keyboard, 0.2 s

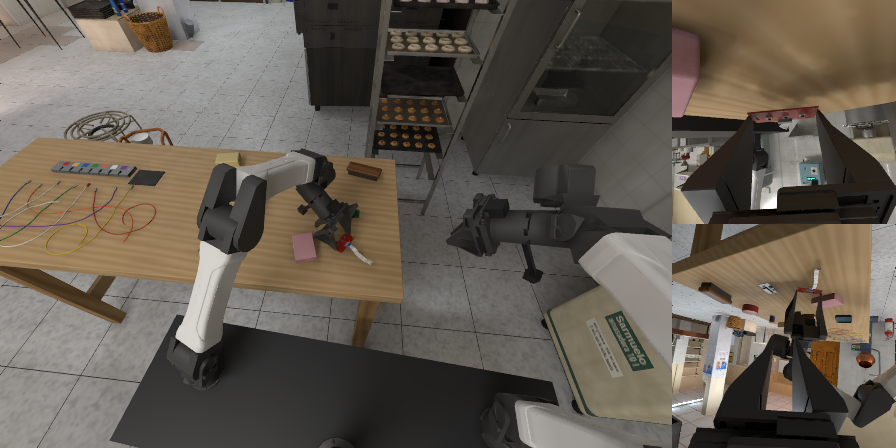R 253 458 305, -62 59 51, -62 3 -79, 20. L 13 618 411, 61 65 -45, 60 -1 80, 64. Camera 648, 0 80 60, 100 0 0

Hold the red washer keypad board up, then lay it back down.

R> x1 L> a2 f2 j1 x3
